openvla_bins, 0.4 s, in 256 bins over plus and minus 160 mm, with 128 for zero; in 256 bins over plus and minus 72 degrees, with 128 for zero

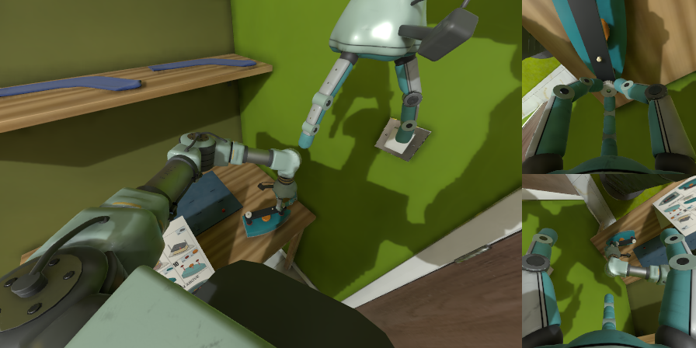R 129 -81 272, 0 72 70, -91 -29 30, 142, tips 0 -82 147, 71 41 147, -71 41 147. L 90 127 734, 0 72 70, -55 -58 60, 18, tips 0 17 146, 15 -9 145, -16 -8 146. Base. Camera 719, 0 -72 -70

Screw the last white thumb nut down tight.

128 128 128 128 128 128 255 128 128 128 128 128 128 128 128 128 129 128 127 128 147 147 7 128 128 128 128 129 128 128 128 128 128 128 128
